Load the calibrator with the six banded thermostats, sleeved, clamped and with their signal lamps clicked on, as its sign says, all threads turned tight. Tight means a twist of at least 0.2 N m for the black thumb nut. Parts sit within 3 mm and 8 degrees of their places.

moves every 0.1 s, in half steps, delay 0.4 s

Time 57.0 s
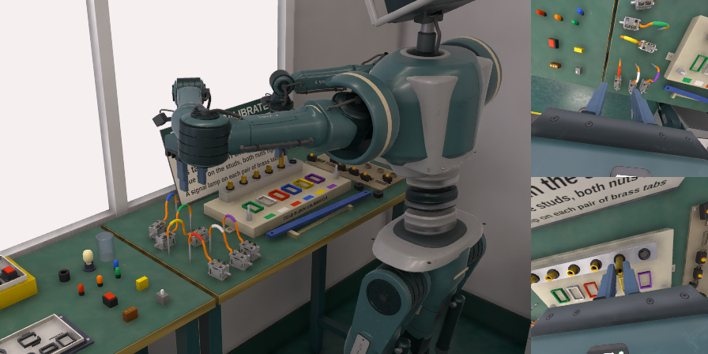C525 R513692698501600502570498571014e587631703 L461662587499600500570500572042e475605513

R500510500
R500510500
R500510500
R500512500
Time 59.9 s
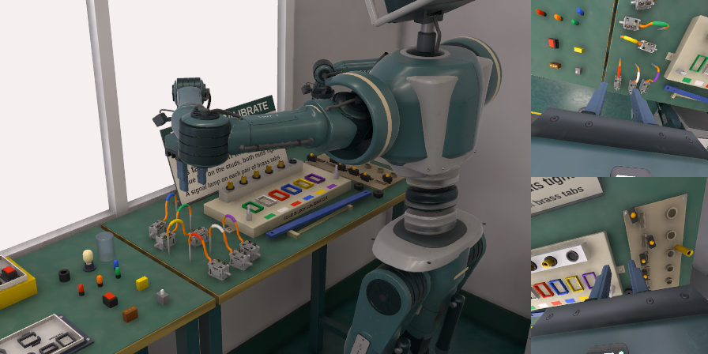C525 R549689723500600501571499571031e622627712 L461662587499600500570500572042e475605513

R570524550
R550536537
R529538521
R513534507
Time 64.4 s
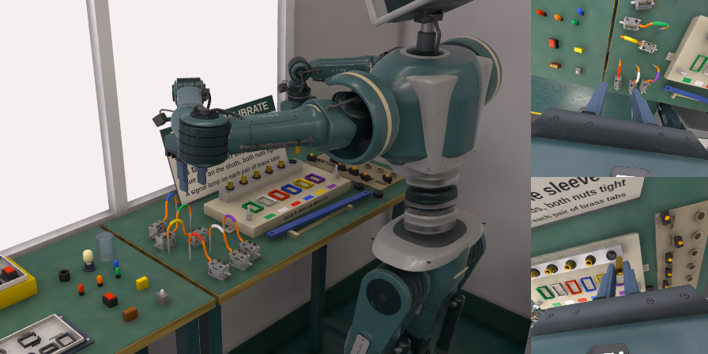C525 R523685708501600501570498571014e597628708 L461662587499600500570500572042e475605513

hold
hold
hold
R500502500
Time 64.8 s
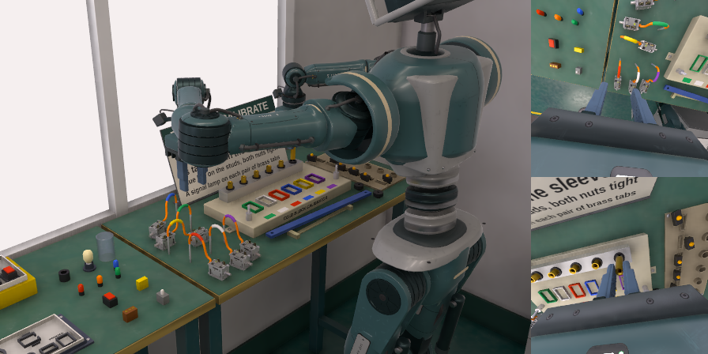C525 R522688707501600501570499571014e596629708 L461662587499600500570500572042e475605513

R500508500
R502512499
R500512500
R500510500
R499510498
R499512498
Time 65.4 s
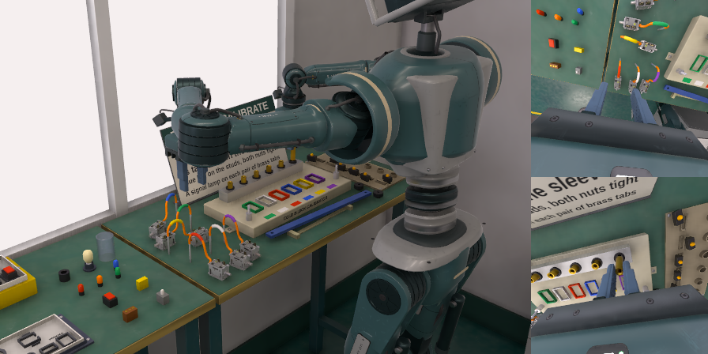C525 R522689707501600501570499571014e596629708 L461662587499600500570500572042e475605513

R500512500
R500512500
R500510500
R502510499
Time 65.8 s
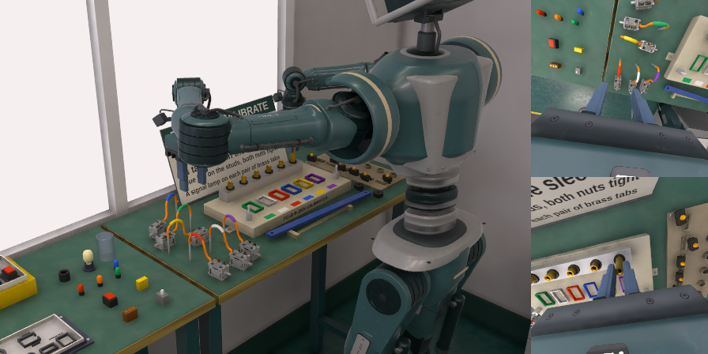C525 R522692707501600502570498571014e596630707 L461662587499600500570500572042e475605513

R500510500
R500512500
R499512498
R499512498
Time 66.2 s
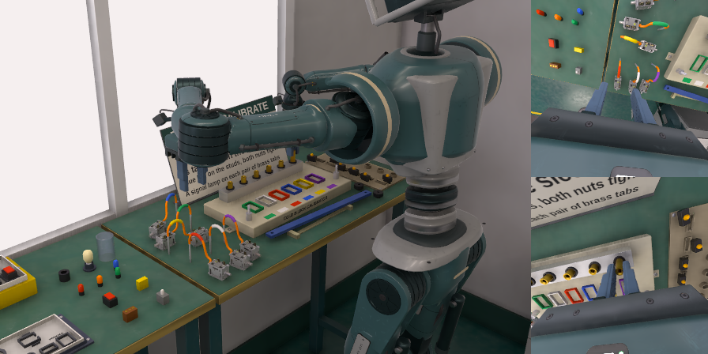C525 R522694707501600502570498571014e596632707 L461662587499600500570500572042e475605513

R500510500
R500510500
hold
R500502500
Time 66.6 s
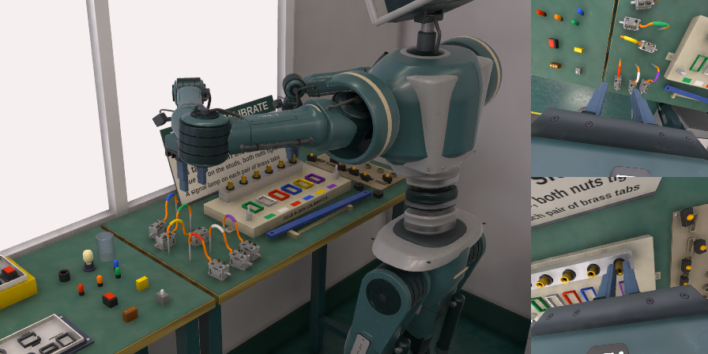C525 R522697707501600502570498571014e596633707 L461662587499600500570500572042e475605513

hold
hold
R500500500500500500517
hold
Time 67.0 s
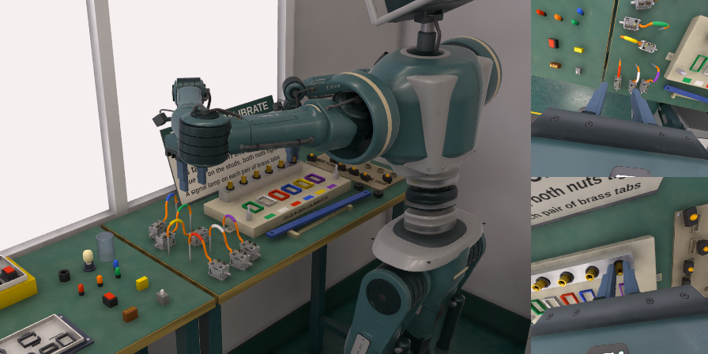C525 R522698707501600502570498571014e596633706 L461662587499600500570500572042e475605513

hold
hold
hold
hold
R503476501 L520518508
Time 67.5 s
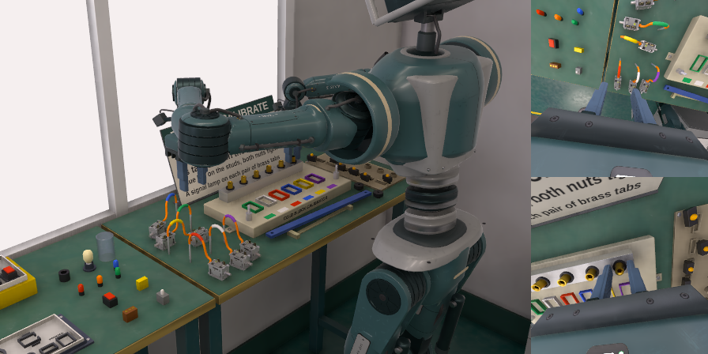C525 R522698707501600502570498571031e596633706 L461662587499600500570500572042e475605513

R510454502 L543536519
R535452507 L562550525500498500500
R564464515 L574560527
R582480521 L580562529
R592490523 L578562530502498499500
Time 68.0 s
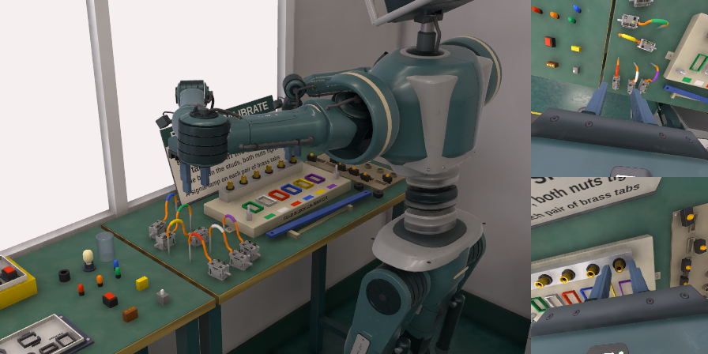C525 R523693707500600502570498571031e597631707 L465666589499600500570500572042e475605515

R596496521 L567558526e478502558
R597496523 L556554521e480502553
R595496524 L533544512501498502500
R597494523 L517534507
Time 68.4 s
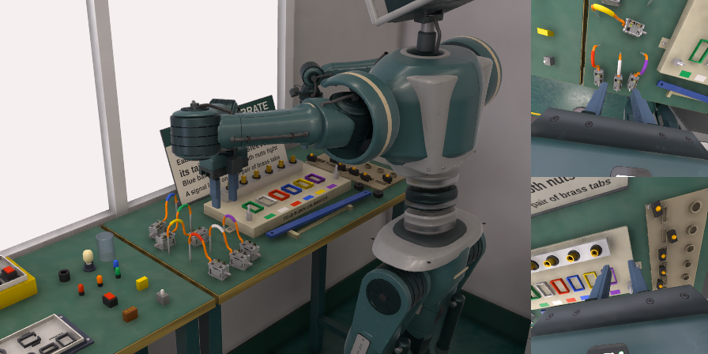C525 R539688711500600502570499571031e614628712 L482680595499600500568500573042e470606524

R596496521 L505518502
R597496523
R595494524
R594494522
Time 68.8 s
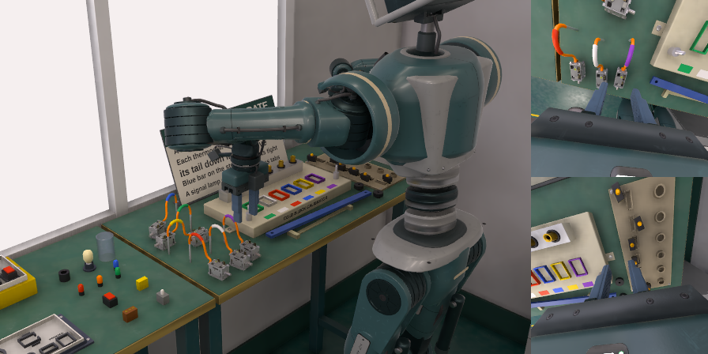C525 R561687716500600501570499571031e635625711 L491690599499600501568500574042e466607533

R583496518
R569496517
R551498512
R534500510
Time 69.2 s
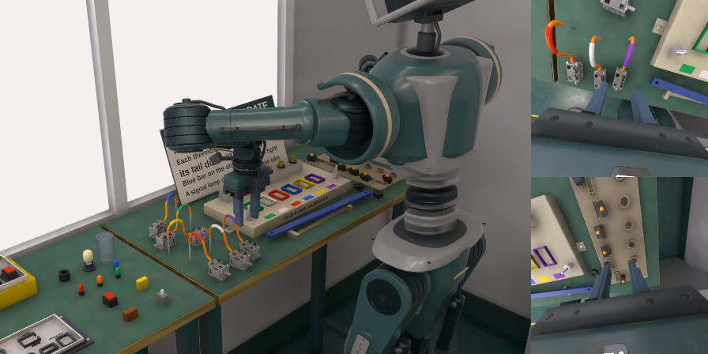C525 R582686721500600501570499571031e654620706 L491690599499600501568500574042e466608533

R518500504
hold
hold
hold
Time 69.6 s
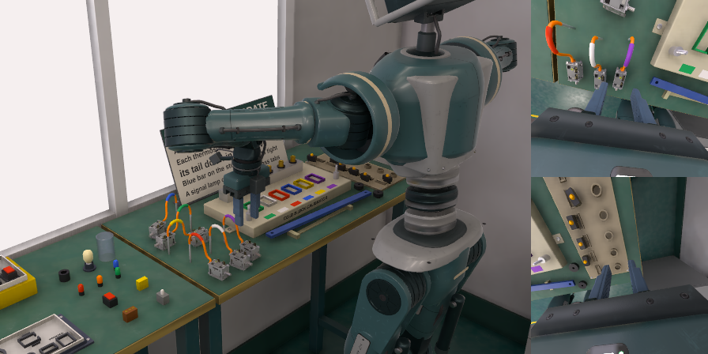C525 R594685724500600501570499571031e664617701 L491690599499600501568500574042e466608533

L503522501499502498500
L504544500501504497500
Re500498500 L504558498e497536508
L502564499
L500560500
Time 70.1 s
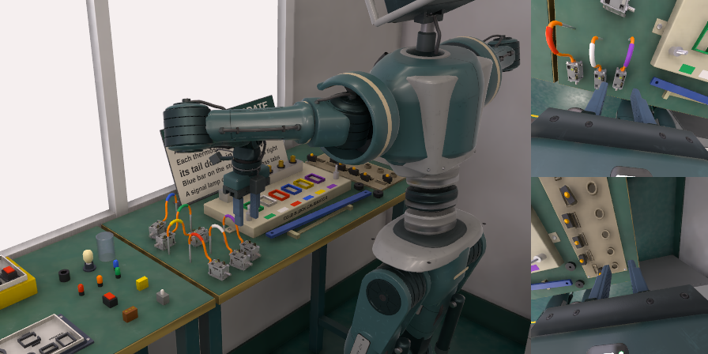C525 R595685724501600501571499571031e664616700 L491691599499600501568500574042e466608534

L498546501
L500536500
L502526499
L501514497
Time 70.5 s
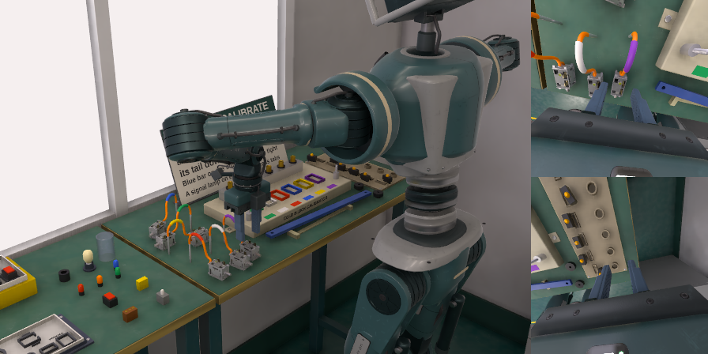C525 R595685724501600501571499571031e664616700 L491704599500600501569499572042e465615537

hold
hold
L500500500500500500474
hold
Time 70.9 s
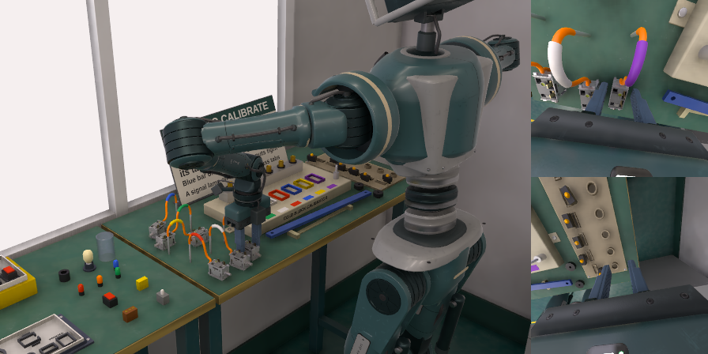C525 R595685724501600501571499571031e664616700 L491711599500600501569499573042e465618539

hold
hold
hold
hold
